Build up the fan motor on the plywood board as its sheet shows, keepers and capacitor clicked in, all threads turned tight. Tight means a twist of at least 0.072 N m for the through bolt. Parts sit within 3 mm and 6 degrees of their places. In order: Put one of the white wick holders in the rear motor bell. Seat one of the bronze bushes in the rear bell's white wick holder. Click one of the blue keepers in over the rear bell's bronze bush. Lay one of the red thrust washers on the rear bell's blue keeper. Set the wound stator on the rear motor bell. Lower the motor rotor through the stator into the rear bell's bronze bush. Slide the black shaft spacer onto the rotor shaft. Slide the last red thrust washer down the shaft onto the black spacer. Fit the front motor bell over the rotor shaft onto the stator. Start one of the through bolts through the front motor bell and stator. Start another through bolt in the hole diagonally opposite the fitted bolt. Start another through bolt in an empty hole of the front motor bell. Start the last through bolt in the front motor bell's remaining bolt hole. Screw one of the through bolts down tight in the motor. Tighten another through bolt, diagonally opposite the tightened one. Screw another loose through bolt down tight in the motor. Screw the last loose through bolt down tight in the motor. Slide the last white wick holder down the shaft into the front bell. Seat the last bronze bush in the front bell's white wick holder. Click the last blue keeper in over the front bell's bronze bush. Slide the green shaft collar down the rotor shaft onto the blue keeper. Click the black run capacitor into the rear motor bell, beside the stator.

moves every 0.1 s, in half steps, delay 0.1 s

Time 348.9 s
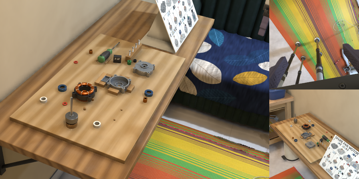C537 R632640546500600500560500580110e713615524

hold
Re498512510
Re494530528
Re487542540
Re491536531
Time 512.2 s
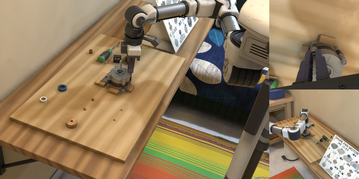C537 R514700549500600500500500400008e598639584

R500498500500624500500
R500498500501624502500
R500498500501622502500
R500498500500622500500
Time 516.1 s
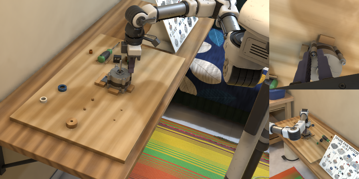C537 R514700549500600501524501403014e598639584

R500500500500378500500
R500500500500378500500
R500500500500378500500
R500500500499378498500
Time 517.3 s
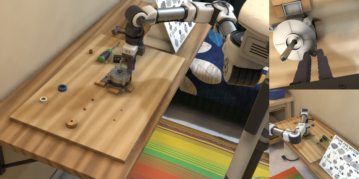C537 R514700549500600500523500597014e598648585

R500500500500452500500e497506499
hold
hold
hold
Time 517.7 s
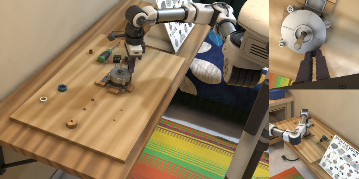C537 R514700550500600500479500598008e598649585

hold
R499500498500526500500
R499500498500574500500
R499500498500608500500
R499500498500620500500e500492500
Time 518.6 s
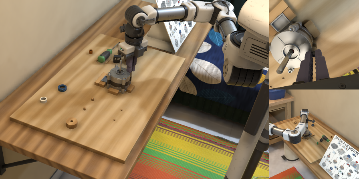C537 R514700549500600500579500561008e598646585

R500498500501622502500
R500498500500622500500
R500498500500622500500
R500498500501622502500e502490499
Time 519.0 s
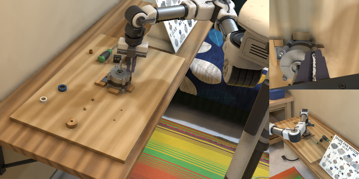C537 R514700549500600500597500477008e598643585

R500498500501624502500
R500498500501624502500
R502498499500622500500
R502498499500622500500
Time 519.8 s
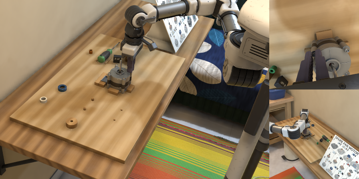C537 R514700550500600500457500410008e598636584

R501498497500622500500
R501498497500622500500
R501498497500622500500
R501498497500622500500e500478496
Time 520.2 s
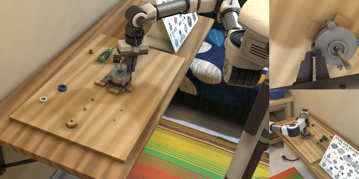C537 R514700550500600500403500477008e598631583

R499498498500622500500
R499498498500622500500
R499498498500596500500
R499498498500548500500
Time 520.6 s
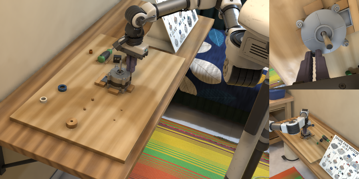C537 R514700549500600500421500561008e598626582

hold
hold
R499498498501500502510
R499498498501500502507
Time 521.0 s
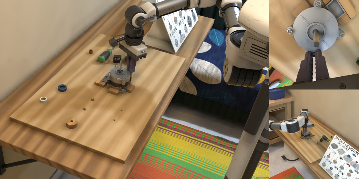C537 R514700549500600500436500577008e598624581

hold
hold
R500500500500490500500
R501500502499450498500
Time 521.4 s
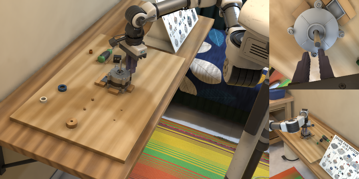C537 R514700549500600500436499577017e598624581

R500500500499406498500e502526508
R500500500500382500500
R500500500500378500500
R501500502500378500500
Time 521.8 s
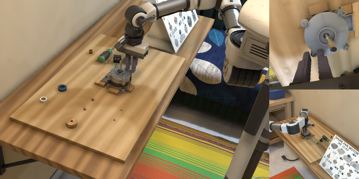C537 R514700549500600500405500530015e598628582

R500500500500378500500
R500500500500376500500e499530505
R500500500500376500500
R500500500500378500500
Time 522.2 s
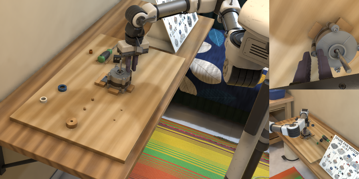C537 R514700549500600500417500444015e598634583

R500500500500378500500
R500500500502378499500
R500502500500378500500
R500500500499378498500
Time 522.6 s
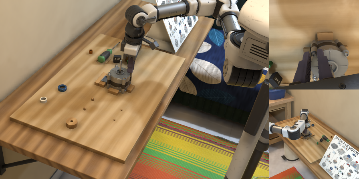C537 R514699549500600500491500400015e598638584

R500500500499378498500
R499500498500378500500e497520502
R500500500500378500500
R500500500500376500500
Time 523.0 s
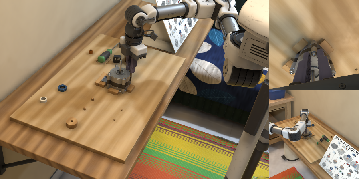C537 R514700549500600500572500430015e598641585

R500500500500376500500
R500500500500378500500
R500500500500378500500
R500500500499378498500e498516501
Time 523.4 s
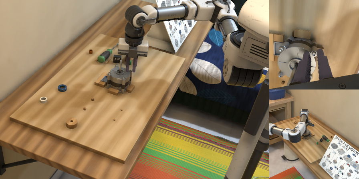C537 R514700549500600500599500513015e598644585

R500500500499378498500
R500500500500378500500
R500500500500378500500
R500500500500378500500
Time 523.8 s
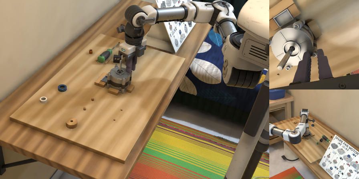C537 R514700549500600500553500585015e598647585

R500500500500386500486
R500500500500426500500
hold
hold
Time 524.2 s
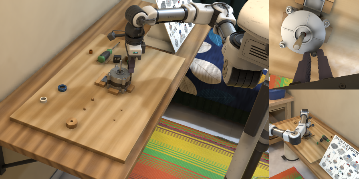C537 R514700549500600500480500598010e598649585

R499500498500508500500
R499500498500548500500
R499500498500594500500
R499500498500618500500e500492500
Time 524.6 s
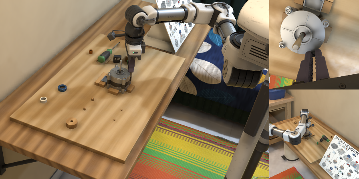C537 R514700550500600500492500600008e598648585

R499500498500622500500
R499500498500624500500
R499500498500624500500e500494500
R499500498501622502500
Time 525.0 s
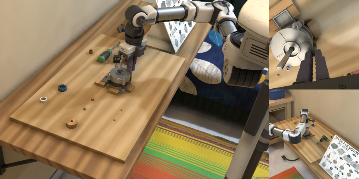C537 R514700549500600500571500570008e598646585

R499500498501622502500
R499500498500622500500
R499500498498622501500
R499500498501622502500
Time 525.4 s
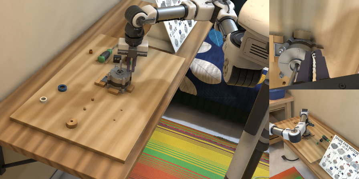C537 R514700549500600500599500489008e598644585

R500500500501622502500
R500500500501622502500e502490499
R500500500500622500500
R499500498500624500500
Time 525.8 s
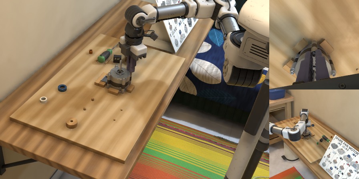C537 R514700549500600500554500416008e598641585

R500500500500490500500
hold
hold
hold
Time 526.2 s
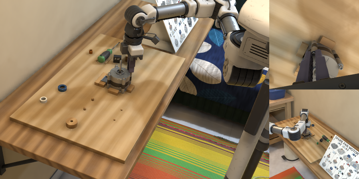C537 R514700549500600500536500407008e598640585

hold
R500500500500550500500
R500500500500600500500
R500500500501622502500
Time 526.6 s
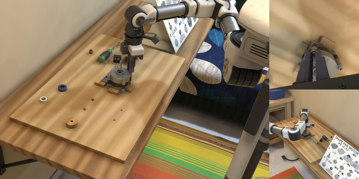C537 R514700549500600500526500404008e598639584

R500500500501622502500e503484498
R500500500500624500500
R502500499500624500500
R503500498500624500500
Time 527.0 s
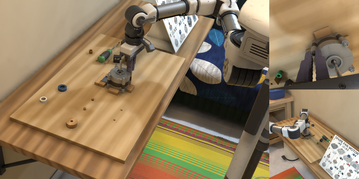C537 R514700550500600500442500419008e598636584

R502500499500616500500e501484497
R500500500500574500500
R500500500500528500500
hold
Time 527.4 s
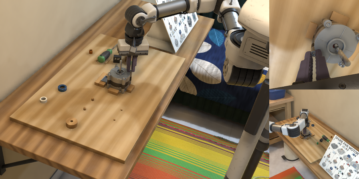C537 R514700549500600500402500481008e598632583

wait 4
R500502500
hold
hold
R500502500500500500513
hold
hold
hold
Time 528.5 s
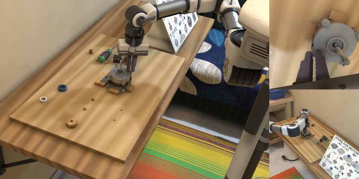C537 R514700549500600500401500483008e598632583

hold
hold
R500496500500476500500
R500492500500434500500
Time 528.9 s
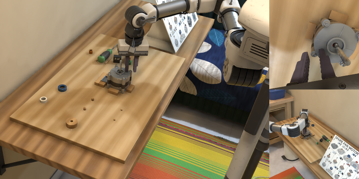C537 R514700549500600500402500481021e598632583

R500486500499402498500
R501480497499392498500
R504480491500390500500
R508488482500390500500e499518503
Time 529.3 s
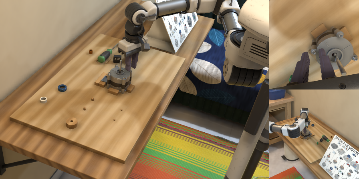C537 R515697549500600500436500423021e598634584

R506494471500390500500e493524504
R503500461500390500500
R494500453499388498500
R480500449499388498500
